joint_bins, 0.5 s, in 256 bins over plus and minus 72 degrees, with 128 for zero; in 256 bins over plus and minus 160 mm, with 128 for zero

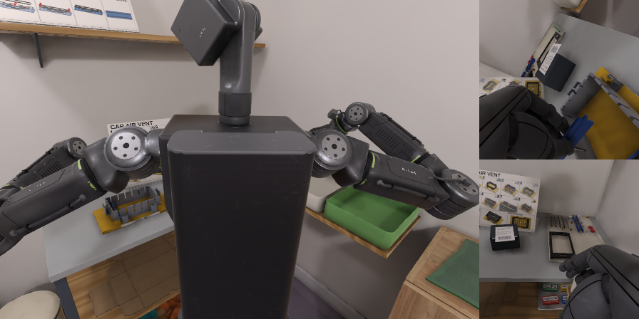R joints -40 67 65 141 105 -72 35, 325 -268 286, -11 51 -85, 98 18 -2, 81, tips 13 -10 103, 18 89 104, 3 90 105, -11 90 102, -24 88 86. L joints -40 57 44 123 90 -64 -51, 373 397 135, 24 9 -97, -61 79 -8, 1, tips 13 -33 105, 20 -46 106, 5 -46 106, -8 -35 53, -18 -33 48. Torso joints 717. Base. Camera -425 34 578, 91 -9 -40, -8 -100 4

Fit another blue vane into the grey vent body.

128 128 128 128 128 128 128 255 128 128 128 128 128 128 128 128 128 128 128 128 128 128 128 124 124 124 132 118 132 121 0 128 128 128 128 128 128 128 128 128 128 128 128 128 128 128 128 128 128 128
